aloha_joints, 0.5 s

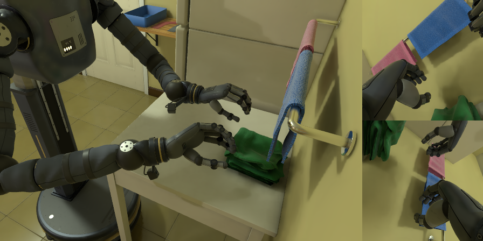R joints 26 37 -31 97 -37 -4 2, 690 -216 1010, 98 -20 3, 19 95 25, 31, tips 15 24 124, 21 70 126, 4 70 125, -13 70 122, -28 72 109. L joints 41 12 -57 88 -48 -50 80, 694 -3 986, 86 -8 -51, -50 4 -86, 30, tips 14 -24 124, 21 -69 125, 4 -69 125, -13 -70 122, -28 -72 109. Torso joints 685. Base. Camera 717 -635 1422, -25 75 -61, 94 34 4
[0.719, 0.214, -0.994, 1.538, -0.843, -0.881, 1.404, 0.31, 0.014, -0.024, 0.124, 0.021, -0.069, 0.125, 0.004, -0.069, 0.125, -0.013, -0.070, 0.122, -0.028, -0.072, 0.109, 0.455, 0.651, -0.538, 1.691, -0.642, -0.074, 0.030, 0.32, 0.015, 0.024, 0.124, 0.021, 0.070, 0.126, 0.004, 0.070, 0.125, -0.013, 0.070, 0.122, -0.028, 0.072, 0.109, 0.685, 0.000, 0.000, 0.000]

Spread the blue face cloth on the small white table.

[0.729, 0.205, -0.992, 1.529, -0.836, -0.879, 1.399, 0.32, 0.015, -0.024, 0.124, 0.021, -0.070, 0.125, 0.004, -0.069, 0.125, -0.013, -0.069, 0.122, -0.028, -0.072, 0.109, 0.584, 0.721, -0.752, 1.682, -0.819, -0.277, -0.138, 0.32, 0.015, 0.024, 0.124, 0.021, 0.070, 0.126, 0.004, 0.070, 0.126, -0.013, 0.070, 0.122, -0.027, 0.072, 0.109, 0.685, 0.000, 0.000, 0.000]
